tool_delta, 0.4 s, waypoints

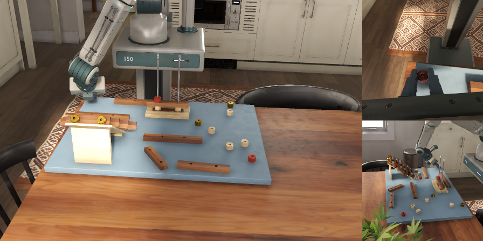R -302 601 1264, -11 70 70, 99 0 15, 19. Camera 1402, 1 48 88, 100 -3 0

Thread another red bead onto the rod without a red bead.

R526544439516500483481
